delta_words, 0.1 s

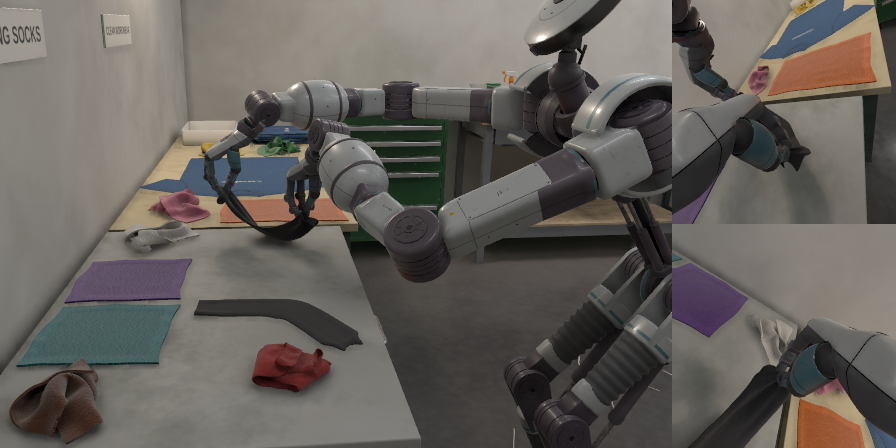R -316 447 1746, 1 100 0, -100 1 -4, 0, tips 22 52 151, 30 68 154, 6 67 153. L -81 486 1649, 0 100 0, 70 0 -72, 0, tips 21 -56 150, 30 -68 153, 6 -68 153. Base. Camera 1394, 0 30 95, 100 -1 0

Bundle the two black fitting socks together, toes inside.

R right 2 up 6 near 10t502517493i499485494m500496498 L right 10 up 28 near 17 cw 2t503486494i500512495m500504498 B500500500
